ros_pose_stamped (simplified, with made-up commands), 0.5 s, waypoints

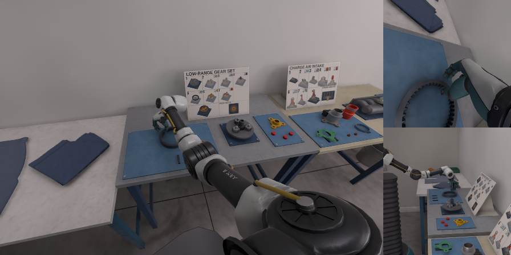R 667 -244 40, 0 0 -100, 85 53 0, 27, tips 15 26 125, 24 68 126, 7 68 125, -10 40 66, -21 39 60. Base. Head -33 43. Camera 68 -49 640, 60 -40 -69, -54 -84 1
pose: {position: {x: 0.6667, y: -0.2438, z: 0.0399}, orientation: {x: -0.487, y: -0.874, z: -0.001, w: 0.001}}
gripper: {position: 0.0270}
thumb: {thumb_x: 0.0151, thumb_y: 0.0260, thumb_z: 0.1245}
index: {index_x: 0.0236, index_y: 0.0679, index_z: 0.1256}
middle: {middle_x: 0.0066, middle_y: 0.0681, middle_z: 0.1255}
ring: {ring_x: -0.0100, ring_y: 0.0403, ring_z: 0.0664}
little: {little_x: -0.0213, little_y: 0.0387, little_z: 0.0598}
base: {forward: 0.0000, left: 0.0000, turn_left: 0.000}
head: {pan: -0.575, tilt: 0.752}

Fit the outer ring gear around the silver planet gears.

pose: {position: {x: 0.6685, y: -0.2470, z: 0.0143}, orientation: {x: -0.487, y: -0.873, z: -0.001, w: 0.001}}
gripper: {position: 0.0272}
thumb: {thumb_x: 0.0153, thumb_y: 0.0258, thumb_z: 0.1245}
index: {index_x: 0.0235, index_y: 0.0679, index_z: 0.1258}
middle: {middle_x: 0.0066, middle_y: 0.0683, middle_z: 0.1255}
ring: {ring_x: -0.0100, ring_y: 0.0402, ring_z: 0.0665}
little: {little_x: -0.0213, little_y: 0.0387, little_z: 0.0594}
base: {forward: 0.0000, left: -0.0001, turn_left: 0.000}
